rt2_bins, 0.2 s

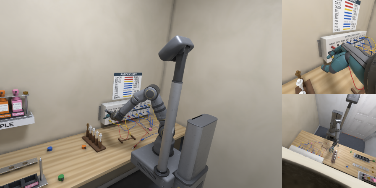R 560 149 220, 71 33 -63, 54 -82 18, 15, tips 13 20 104, 13 59 105, 5 37 62. Base. Camera -483 806 777, 69 -68 -26, -68 -73 11

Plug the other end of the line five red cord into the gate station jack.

0 132 96 118 108 131 154 207 128 128 128 128 128 128 128 128 128 128 128 128
